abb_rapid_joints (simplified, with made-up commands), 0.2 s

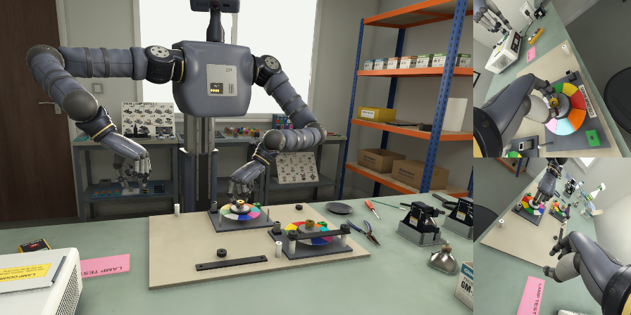R joints 51 88 -71 106 120 -52 -70, 401 -376 188, 0 0 -100, 34 94 0, 14, tips 15 27 124, 15 68 125, 6 44 74, -10 40 66, -21 39 60. L joints 38 25 -70 105 58 -60 -25, 369 -43 76, 0 0 -100, 1 100 0, 17, tips 16 -31 124, 24 -62 125, 6 -64 126, -10 -43 56, -22 -42 51. Torso joints 777. Base. Camera 1148 -489 444, -85 47 -24, 47 88 3
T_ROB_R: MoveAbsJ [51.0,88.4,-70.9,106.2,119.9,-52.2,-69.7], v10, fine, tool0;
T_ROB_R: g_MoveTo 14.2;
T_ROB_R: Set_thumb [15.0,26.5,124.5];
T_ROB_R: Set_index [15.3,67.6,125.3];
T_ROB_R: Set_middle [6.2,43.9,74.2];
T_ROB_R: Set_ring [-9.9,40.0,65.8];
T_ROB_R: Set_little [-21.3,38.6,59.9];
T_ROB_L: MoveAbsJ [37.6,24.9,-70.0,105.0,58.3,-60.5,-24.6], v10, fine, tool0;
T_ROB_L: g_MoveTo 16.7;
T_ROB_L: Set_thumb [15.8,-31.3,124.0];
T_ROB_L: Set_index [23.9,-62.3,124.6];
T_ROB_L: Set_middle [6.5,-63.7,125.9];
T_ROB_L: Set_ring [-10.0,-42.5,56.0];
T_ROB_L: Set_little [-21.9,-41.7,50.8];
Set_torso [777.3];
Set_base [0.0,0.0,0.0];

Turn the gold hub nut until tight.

T_ROB_R: MoveAbsJ [51.0,88.3,-70.9,106.1,119.9,-52.3,-69.7], v10, fine, tool0;
T_ROB_R: g_MoveTo 13.8;
T_ROB_R: Set_thumb [15.1,27.2,124.6];
T_ROB_R: Set_index [14.9,67.7,125.4];
T_ROB_R: Set_middle [6.0,43.2,73.7];
T_ROB_R: Set_ring [-9.9,40.1,65.9];
T_ROB_R: Set_little [-21.1,38.6,60.0];
T_ROB_L: MoveAbsJ [41.1,23.7,-71.5,100.8,68.0,-62.4,-38.1], v100, fine, tool0;
T_ROB_L: g_MoveTo 1.8;
T_ROB_L: Set_thumb [11.3,-47.5,118.8];
T_ROB_L: Set_index [22.3,-55.2,122.7];
T_ROB_L: Set_middle [6.0,-55.1,122.2];
T_ROB_L: Set_ring [-10.3,-41.9,56.2];
T_ROB_L: Set_little [-21.5,-41.7,50.7];
